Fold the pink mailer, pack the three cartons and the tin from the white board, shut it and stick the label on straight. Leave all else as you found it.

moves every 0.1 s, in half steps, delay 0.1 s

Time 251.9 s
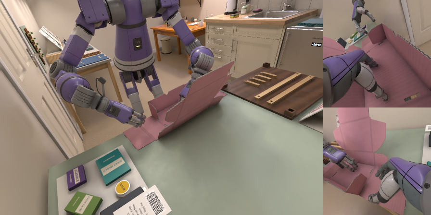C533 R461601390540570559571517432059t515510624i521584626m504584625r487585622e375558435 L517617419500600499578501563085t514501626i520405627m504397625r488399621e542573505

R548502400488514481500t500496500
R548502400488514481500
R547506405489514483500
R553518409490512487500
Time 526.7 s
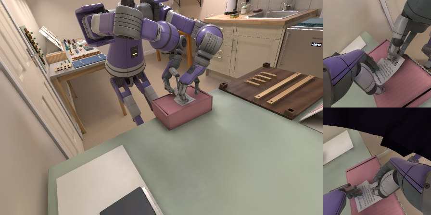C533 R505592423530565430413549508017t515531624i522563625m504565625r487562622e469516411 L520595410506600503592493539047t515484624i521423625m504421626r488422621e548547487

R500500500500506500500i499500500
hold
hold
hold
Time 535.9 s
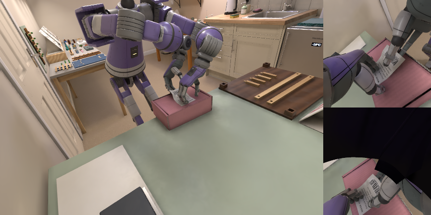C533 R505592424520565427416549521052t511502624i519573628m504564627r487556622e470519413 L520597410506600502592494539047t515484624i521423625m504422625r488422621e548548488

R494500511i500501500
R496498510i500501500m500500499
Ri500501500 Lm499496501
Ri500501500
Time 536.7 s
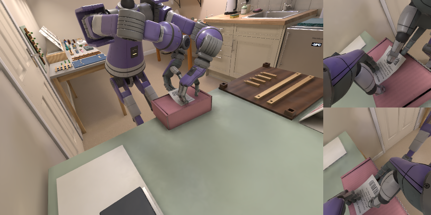C533 R504592426520565427415549521053t511502624i520575628m504563626r487556622e471519413 L520597410506600502592494539048t515484624i521422626m504421625r488422621e548548488

R496500506i501501500
R495500509i500501500 Lm500498501
R496502510i500501500
R494502511i500501500e504496505
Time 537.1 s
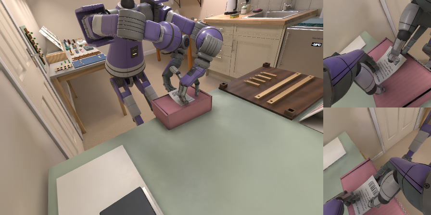C533 R503592427520565427416549521053t511502624i520577628m504562626r487556622e471519413 L520597410506600502592494539048t515484624i521422626m504421625r488422621e548548488

R496500510i500501500
R498500505i500501500
Ri500501500
Ri500501500 Lm499499501
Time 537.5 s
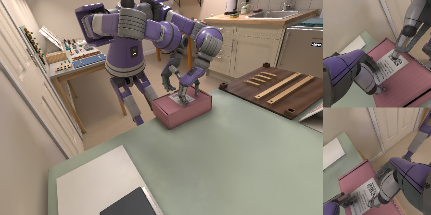C533 R502592429520565427415549521053t511502624i520578628m504562626r487556622e472518414 L520597410506600502592494539048t515484624i521422626m504421625r488422621e548548487

Ri500501500
R497498499t504512500i501502498m500515500r500515500
R490484496m500514499r500521500
R479470491m500513499 Li500501500
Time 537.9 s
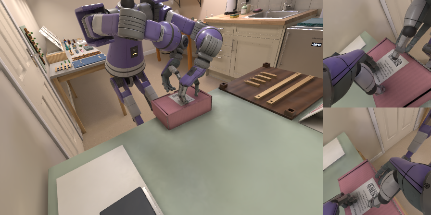C533 R502592429520565427415549521053t511504624i521579627m504565626r487559622e471518414 L520597410506600502592494539048t515484624i521422626m504422625r488422621e548548487

R473466487502504499500i500501499m500507500r500510500
R471468486503510497500r500506500 L503506501
R472476485506518493500 L503502501m500499501
R473480483509526490500 L503494503
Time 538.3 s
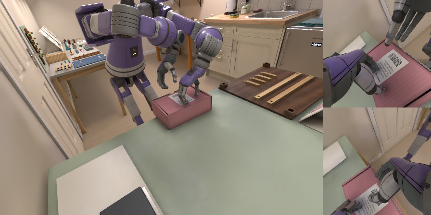C533 R496585427518566427417550524051t515513624i521580625m504579626r487578622e466514410 L520597410506600502592494539047t515484624i521423626m504422625r488422621e548548487

R473484483512532486500 L499488513
R473486481512534486500 L491484525i500499500m500501500
R473486481512532486500 L486488538
R473486481510532487500e443486472 L483496544m500501499
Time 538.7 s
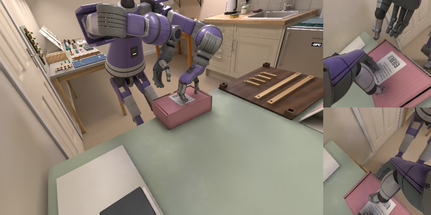C533 R490582423509570429429554545051t515513624i521580625m504580626r487580622e456512403 L519595412507600503592493539048t515484624i521423626m504421626r488422621e550547490

R473486481510532487500 L489510531
R473484481512534486500 L496520512
R472484479512534486500 L500520500
R474486478512532486500 L499514498
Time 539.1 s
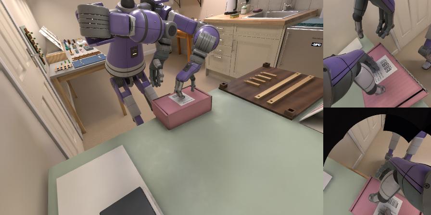C533 R484579420500575434447556564051t515513624i521580625m504580626r487580622e443510397 L517596419507600503592493539047t515484624i521422626m504422625r488422621e552549495

R474486478512532486500 L500508500
R472488475512532486500 L501506502
R473490470512532486500 L501496502
R473492466512534486500 L499486503m501500501
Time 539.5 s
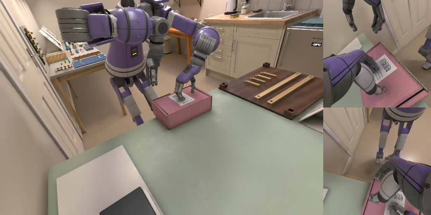C533 R478576415493581441469554578051t515513624i521580625m504580626r487580622e429510393 L517598418506600502592494539047t515484624i521423625m504422625r488422621e552550495

R472492464512532486500 L491482515
R471494460512532486500 L484486530e518492523
R472494459510532487500e428500504 L483496537
R472494459510534487500 L483504533
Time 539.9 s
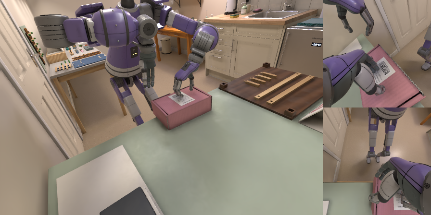C533 R472575408489587451495549587051t515513624i521580625m504580626r487580622e413512392 L515595422507600503592493539047t515484624i521422625m504422626r488422621e554549497

R472494459512534486500 L489514520
R471496462512532486500 L497520508
R472496459512532486500 L500516500
R474494463510530487500 L500510500
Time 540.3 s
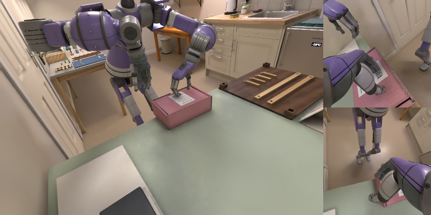C533 R466574400487591461520541589051t515513624i521580625m504580626r487580622e399513394 L513597426507600503592493539047t515484624i521422625m505422626r488422621e555550501

R484496476506518493500 Lm499499500
R494500492
L502504499
R500500500500500500500
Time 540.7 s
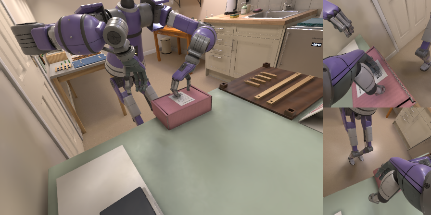C533 R463573396487594468535534587051t515513624i521580625m504580626r487580622e392515396 L513598426506600502592493539047t515484624i521422625m504423625r488422621e555551501

R500500500 Li500501500
Lm500498500
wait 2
L502502499i500501500
L502500499m500499501
L503500497
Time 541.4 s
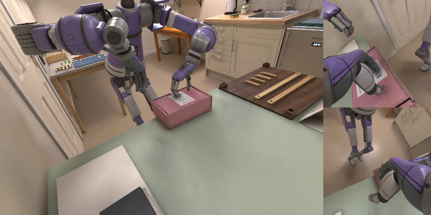C533 R463573395487594468535534587051t515513624i521580625m504580626r487580622e391515396 L513598426506600503592493539048t515484624i521422625m504422625r488422621e555551501

L504500494
L503502492
L503502492
hold
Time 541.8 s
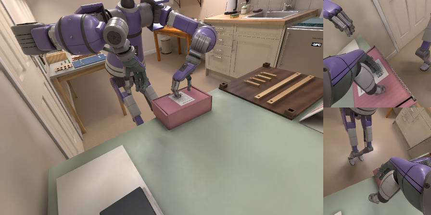C533 R463573396487594468535534587051t515513624i521580625m504580626r487580622e391515396 L513598425506600503592493539047t515484624i521423625m504422625r488422621e555550500

hold
hold
L497490499
L491480499
L470482500m500501500
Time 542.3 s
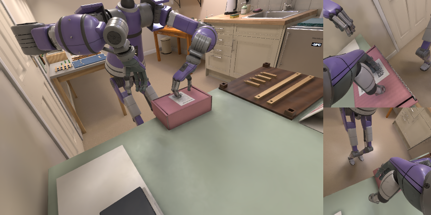C533 R463573396487594468535534587051t515513624i521580625m504580626r487580622e391515396 L513597425506600503592493539047t515484624i521423625m504421626r488422621e555550500

L453496502
L460510502
L483520501
L497520499
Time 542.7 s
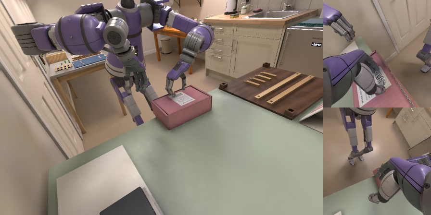C533 R463573395487594468535534587051t515513624i521580625m504580626r487580622e391515396 L506596425507600503592493539047t515484624i521423625m504422626r488422621e553551498

L500514500
hold
Li500499500m500499500
L503500501m500498500
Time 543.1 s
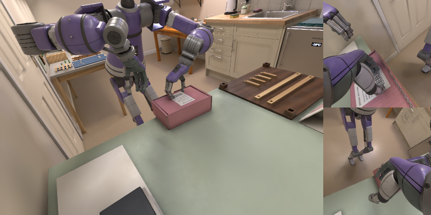C533 R463573396487594468535534587051t515513624i521580625m504580626r487580622e391515396 L506598425506600502592493539046t515484624i521423625m504424625r488422621e553552498

L504492498
L508484488
L512482476
L519490462
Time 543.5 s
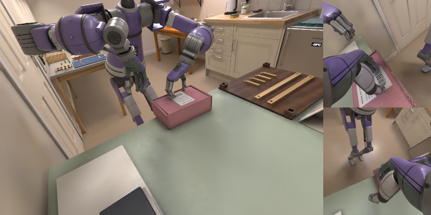C533 R463573396487594468535534587051t515513624i521580625m504580626r487580622e391515396 L507596423506600503592493539048t515484624i521422625m504422625r488422621e553551497

L524500458m500501500
L516512472
L506518489
L499516498
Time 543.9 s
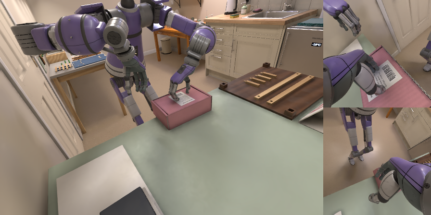C533 R463573395487594468535534587051t515513624i521580625m504580626r487580622e391515396 L511597416506600503592493539047t515484624i521422625m504422625r488422621e550550492

L498510501
hold
L501504502m500498501
L501496502
L504486498
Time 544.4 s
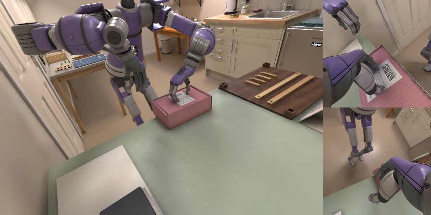C533 R463573396487594468535534587051t515513624i521580625m504580626r487580622e391515396 L510598416506600502592494539046t515484624i521423625m504424625r488422621e550551492

L511484480
L518488465
L520498459
L519506466m500501500
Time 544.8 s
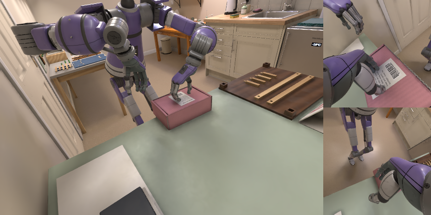C533 R463573396487594468535534587051t515513624i521580625m504580626r487580622e391515396 L512595413506600503592493539048t515484624i521422625m504422626r488422621e548549489

L511514480e489494485
L503516492
L500512500
L501508502m500499500
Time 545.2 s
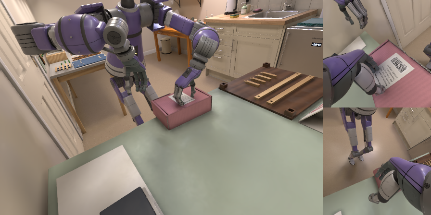C533 R463573395487594468535534587051t515513624i521580625m504580626r487580622e391514396 L515597408506600503592493539047t515484624i521422625m504423625r488422621e546548485

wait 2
Lm500498500
Lm500498501
hold
Lm500498501
L501506502
L503496503
L509486505m500497501
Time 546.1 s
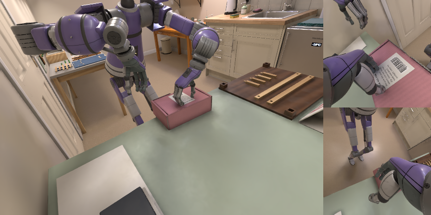C533 R463573396487594468535534587051t515513624i521580625m504580626r487580622e392515396 L515597408506600502592494539047t515484624i521422625m504423625r488422621e546548485

L528484515
L547492526m500501500
L555498529
L552504526
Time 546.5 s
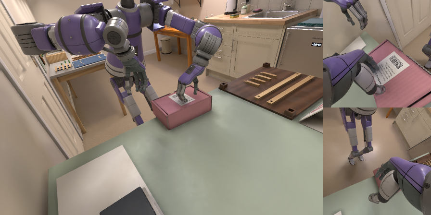C533 R463573395487594468535534587051t515513624i521580625m504580626r487580622e391515396 L520595411506600503592493539048t515484624i521422625m504420626r488422621e549547488

L531512517
L511518506
L500516500
hold
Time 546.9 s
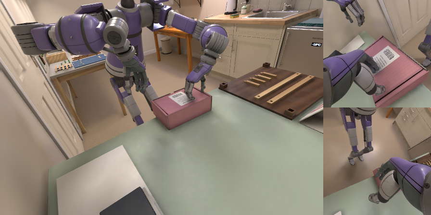C533 R463573395487594468535534587051t515513624i521580625m504580626r487580622e391515396 L527597415506600503592493539048t515484624i521422625m504422626r488422621e551548492

L500508500m500499500
L502506499
L502498499
L500488504
L489484522e517492519
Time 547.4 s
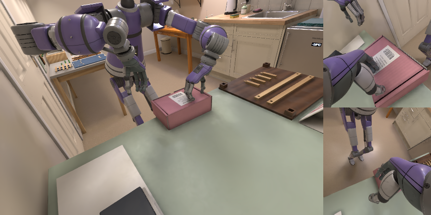C533 R463573396487594468535534587051t515513624i521580625m504580626r487580622e392515396 L527597414506600503592493539047t515484624i521422625m504423625r488422621e551548492

L479490539
L478500541
L483510533
L492516516
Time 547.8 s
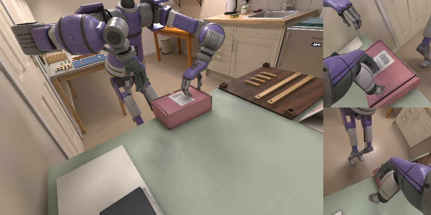C533 R463573396487594468535534587051t515513624i521580625m504580626r487580622e391515396 L524595421507600503592493539047t515484624i521422625m504422625r488422621e555548498

L496518506
L500512500
L500508500
hold
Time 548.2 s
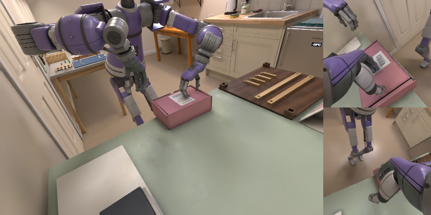C533 R463573396487594468535534587051t515513624i521580625m504580626r487580622e391515396 L523598423506600503592493539047t515484624i521422625m504423625r488422621e555550500

L501504502
L501492502
L499482507m500499501
L487482527
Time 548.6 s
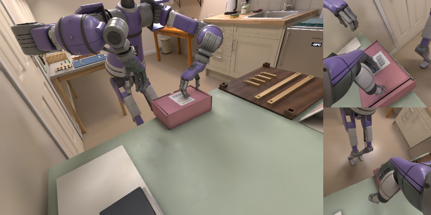C533 R463573395487594468535534587051t515513624i521580625m504580626r487580622e391515396 L523597423506600503592493539047t515484624i521422625m504422625r488422621e555550500

L477492544
L478504541
L487512525
L494520511
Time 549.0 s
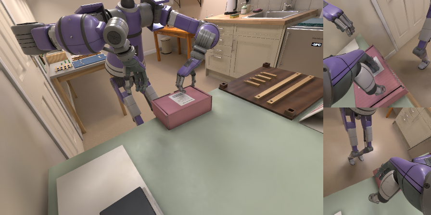C533 R463573396487594468535534587051t515513624i521580625m504580626r487580622e391515396 L519596431507600502592493539047t515484624i521422625m504422626r488422621e557550506

L499518503
L500512500
hold
hold
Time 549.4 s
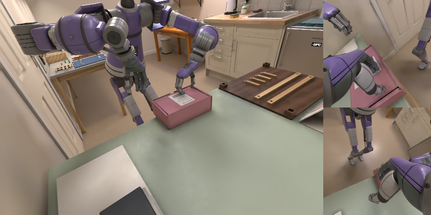C533 R463573396487594468535534587051t515513624i521580625m504580626r487580622e391515396 L518598431506600502592493539047t515484624i521423625m504423625r488422621e557551507

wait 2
L503492501t500505500i500493500m499492500r500495500
L505476502t500511500i500486500m499485500r500489500e508482499
L519456503t500512500i500487500m500485500r500488500e514472503
L535446507i500493500m500493500e517468510
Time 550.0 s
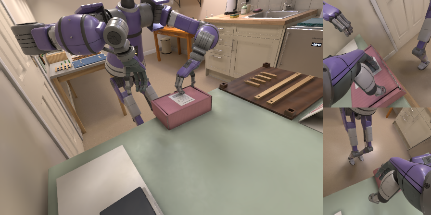C533 R463573395487594468535534587051t515513624i521580625m504580626r487580622e391515396 L519596431506600503592493539058t515489624i521416626m504416625r488417622e558550507

R500500500 L553446508497496503500
L566450503495492509500
L586458499493486516500m500501500
L597468494489482520500
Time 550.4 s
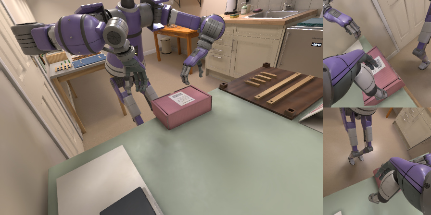C533 R463573395487594468535534587051t515513624i521580625m504580626r487580622e391515396 L529585433503600501591497542074t515497624i521409626m504408625r488409621e561544511

L601472493488480522500
L603472492488480522500
L603472492488480522500
L596474493487480521500
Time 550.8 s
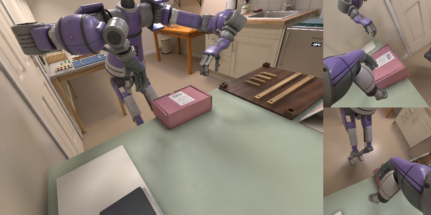C533 R463573395487594468535534587051t515513624i521580625m504580626r487580622e391515396 L549578431488599492583514553074t515497624i521409626m504409625r488409621e563543516

L561484496492488512500
L521496498497496503500
hold
L497500499
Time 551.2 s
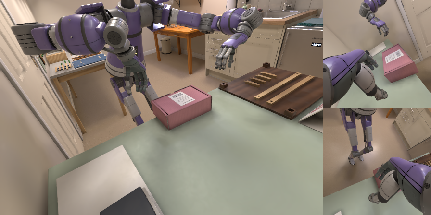C533 R463573395487594468535534587051t515513624i521580625m504580626r487580622e391515396 L562574430479596484576526559074t515497624i521409626m504409625r488409621e563543515

L500500500
hold
hold
hold
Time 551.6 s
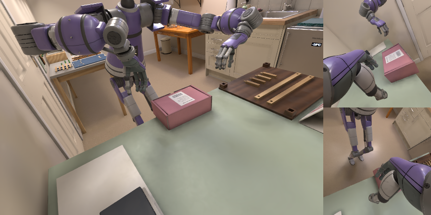C533 R463573395487594468535534587051t515513624i521580625m504580626r487580622e391515396 L562574430479597484576526559074t515497624i521409626m504409625r488409621e563543515

hold
hold
hold
hold
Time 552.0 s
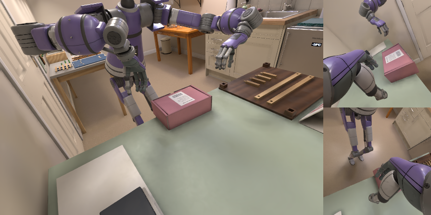C533 R463573395487594468535534587051t515513624i521580625m504580626r487580622e391515396 L562574430479597484576526559074t515497624i521409626m504409625r488409621e563543515

done
